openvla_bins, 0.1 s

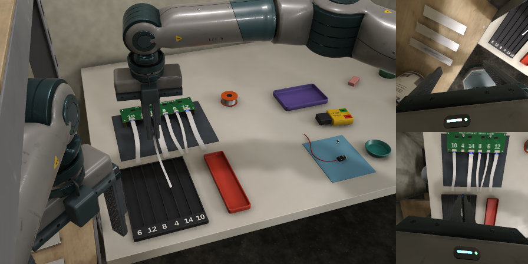R -100 0 866, -2 70 72, 99 -11 13, 4. L -160 182 553, 1 78 63, 56 -53 64, 128. Camera 646, -1 -77 -63

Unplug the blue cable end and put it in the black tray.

130 133 123 124 130 128 10 128 128 128 128 128 128 255
